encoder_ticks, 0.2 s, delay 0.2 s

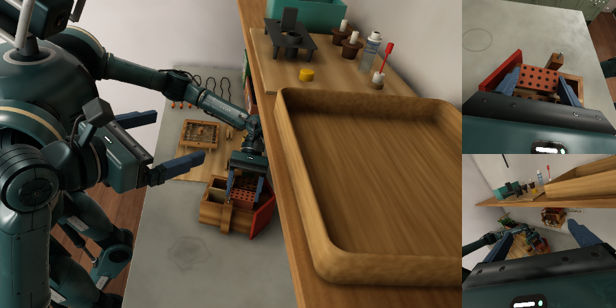R joints 23 56 49 128 -74 84 6, 341 -332 505, 78 62 -13, 61 -79 -7, 110. L joints 71 12 -77 53 -64 70 -78, 537 -48 114, -22 -71 -67, -95 30 0, 72. Torso joints 408. Base. Camera 352 -792 822, 14 79 -60, 99 -10 11
2305,2682,2605,3503,1202,3003,2118,110,2852,2188,1171,2656,1325,2849,1157,72,408,0,0,2048

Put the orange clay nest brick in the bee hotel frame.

2305,2681,2605,3503,1202,3004,2118,110,2851,2187,1170,2653,1324,2849,1156,87,408,0,0,2048
